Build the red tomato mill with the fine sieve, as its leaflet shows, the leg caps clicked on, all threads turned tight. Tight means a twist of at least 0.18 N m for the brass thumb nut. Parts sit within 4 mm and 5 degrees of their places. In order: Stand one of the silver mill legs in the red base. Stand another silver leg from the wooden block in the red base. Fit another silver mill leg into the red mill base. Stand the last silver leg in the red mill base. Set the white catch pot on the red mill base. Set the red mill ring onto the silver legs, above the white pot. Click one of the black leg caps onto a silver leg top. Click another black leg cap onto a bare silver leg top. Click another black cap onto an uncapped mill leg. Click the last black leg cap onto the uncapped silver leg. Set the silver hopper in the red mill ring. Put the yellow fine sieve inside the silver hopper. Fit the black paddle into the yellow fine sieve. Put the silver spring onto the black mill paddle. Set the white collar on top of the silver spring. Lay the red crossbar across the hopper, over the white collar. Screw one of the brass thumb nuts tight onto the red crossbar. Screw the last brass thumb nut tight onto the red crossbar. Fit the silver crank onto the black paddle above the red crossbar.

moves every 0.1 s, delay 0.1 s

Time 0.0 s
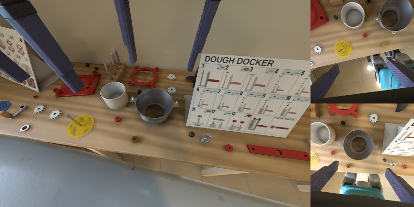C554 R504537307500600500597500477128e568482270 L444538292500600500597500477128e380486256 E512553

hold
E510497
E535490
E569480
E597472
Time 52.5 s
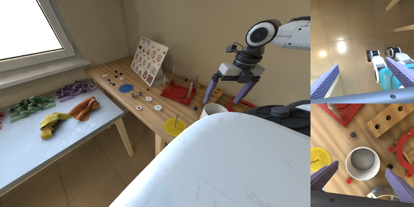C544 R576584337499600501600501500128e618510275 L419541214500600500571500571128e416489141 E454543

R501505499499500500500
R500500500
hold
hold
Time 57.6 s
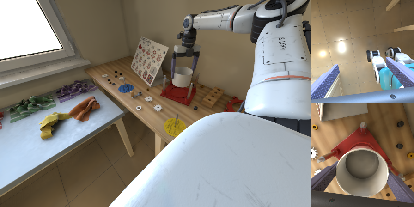C544 R544585400501600500598499521117e577509334 L419541214500600500571500571128e416489140 E454543

R499516500
R500504500
hold
hold
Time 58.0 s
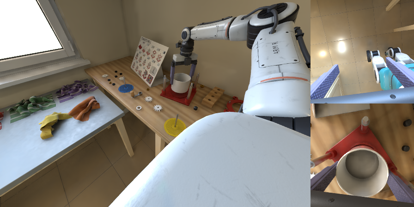C544 R543592400501600500597499523117e577510334 L419541214500600500571500571128e416489141 E454543

R500508500
R500518500
R501518500
R500512500
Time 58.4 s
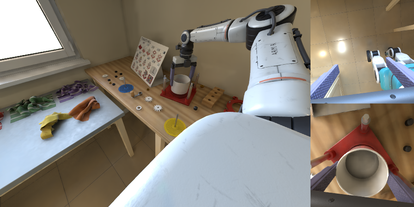C544 R544597400501600499597499523117e576512335 L419541214500600500571500571128e416489140 E454543

R500508499
R499506500501500500500
hold
hold
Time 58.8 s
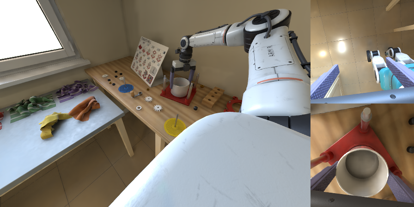C543 R543601400501600500597499523117e576513335 L419541214500600500571500571128e416489141 E454543

R500501499500500500511
hold
hold
hold
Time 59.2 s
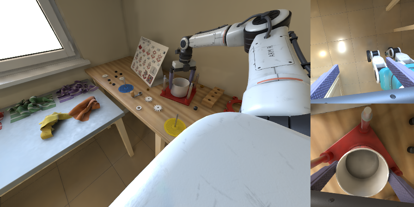C543 R543601400501600500597499522128e577513336 L419541214500600500571500571128e416489141 E454543

R501497500
R500484500
R500470501500501500494
R500459501500504500500e498483494
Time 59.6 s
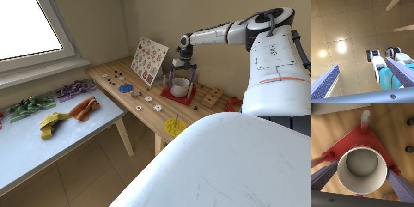C543 R543594400501600501598499522128e577511334 L419541214500600500571500571128e416489141 E454543

R501453499500508500494
R508448497500514500494
R517450493500519500494
R534468486499521500500
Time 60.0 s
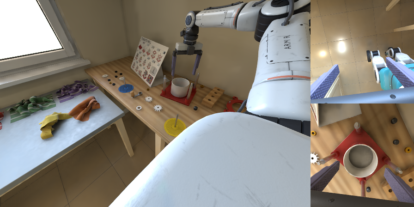C543 R547572399500600501600500502122e579504330 L419541214500600500571500571128e416489141 E454543

R548490481499522500494e537505479
R549509480499518500500e540513478
R545519481499514499494e535516479
R543524482499513499500e529510477
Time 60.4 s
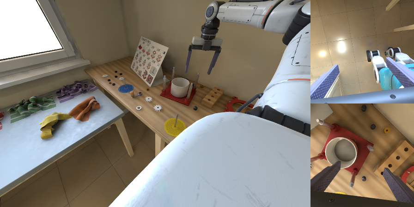C543 R567573390499600501597501474116e596508320 L419541214500600500571500571128e416489141 E454543

R544525481499513499494e523500475
R547525480499513499500e518494474
R549526480500514499494e515492475
R551527479500514499500e513493476
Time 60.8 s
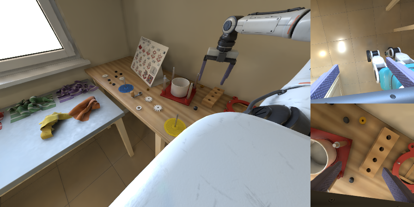C543 R588584382500600501589500454105e605507309 L419541214500600500571500571128e416489141 E454543

R551527479499514500494e511495479
R549526480499514500500
R545523482500513499494
R538520484500511499500
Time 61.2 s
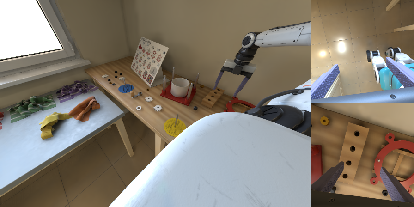C543 R609596373500600500577501437093e609506300 L419542214500600500571500571128e416489141 E454543

R530516487499509499494
R521510491499506499500
R509504496500502500494
hold
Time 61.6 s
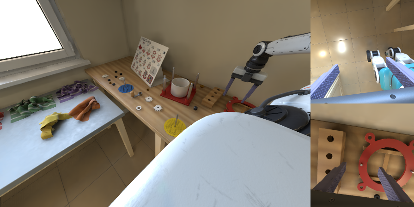C543 R618601369500600500571500430081e610507298 L419542214500600500571500571128e416489141 E454543

R500500500500500499494
hold
R500500500500500500494
hold
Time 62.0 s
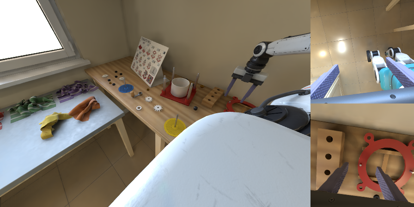C543 R618601369500600500571500430069e610507298 L419542214500600500571500571128e416489141 E454543

R500500500500500500494
hold
R499500500500500500494
hold
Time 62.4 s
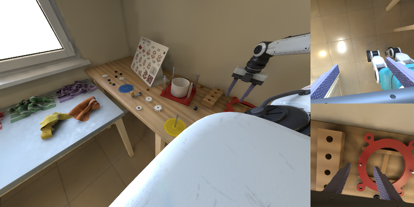C543 R618601369500600500571500430057e610507298 L419542214500600500571500571128e416489141 E454543

R500500500500500500494
hold
R500505500500500500495
R500515500
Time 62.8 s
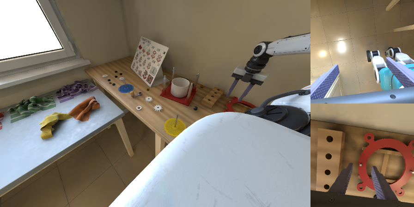C543 R618601369500600500571500430046e611507299 L419542214500600500571500571128e416489141 E454543

R500524501
R500525501
R500522500
R500516500
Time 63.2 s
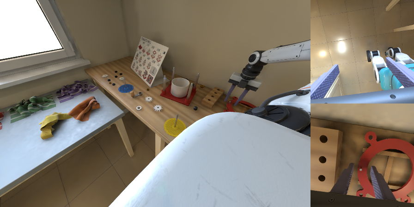C543 R618612369500600500571500430046e611511301 L419542214500600500571500571128e416489141 E454543

R500510500
R500504500
R500501500
hold
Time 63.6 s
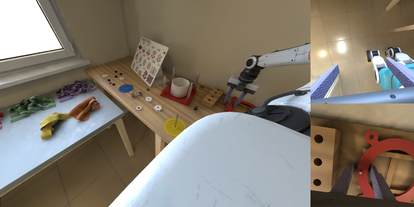C543 R618614369500600500571500430046e611512302 L419542214500600500571500571128e416489141 E454543

R500500500500500500460
R500500500500500500460
R500500500500500500460
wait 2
R500500500500500500471
hold
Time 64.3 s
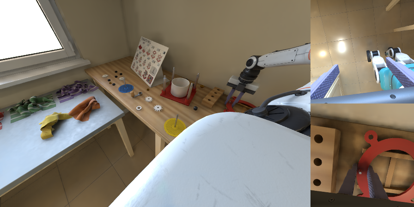C543 R618614369500600500571500430027e611512302 L419542214500600500571500571128e416489141 E454543

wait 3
R499488500500498500500
R497475500500494500500
R487466500500488500500
R474462501499482500500
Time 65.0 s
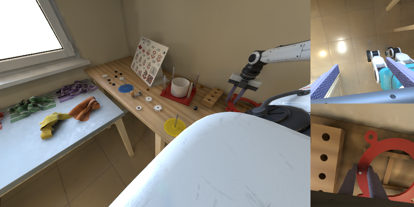C543 R615605369500600501578501437027e611509299 L419541214500600500571500571128e416489141 E454543

R461461502499479500500
R453463502500478500500
R449465502500478500500
R449465504499477500500
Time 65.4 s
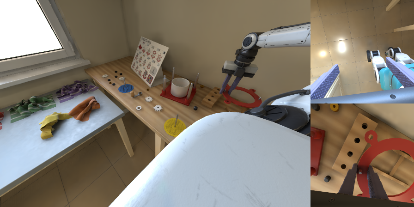C543 R596589370500600501594500466027e609504298 L419542214500600500571500571128e416489141 E454543

R449465506499477500500e491497514
R449464509500477500500e489498518
R449464512500477501500e487502523
R451464514500478501500
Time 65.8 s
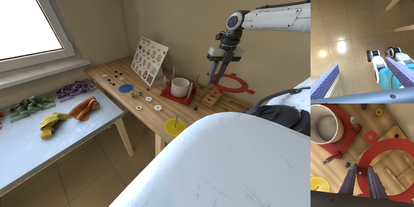C543 R573573374500600500600500502027e605503306 L419541214500600500571500571128e416489141 E454543

R453465516500478501500
R456466519501479500500e473496529
R457469520501479500500e466485525
R456470521501477501500e460479521
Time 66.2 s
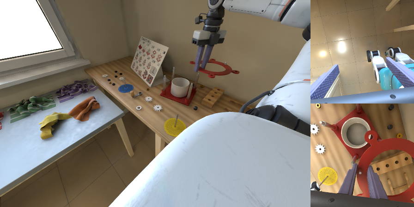C544 R554559382501600499594500534027e592502319 L419541214500600500571500571128e416489141 E454543

R457483520501474501500e460483519
R461500519501472501500e466492517
R471518515502472500500
R482534509502474500500
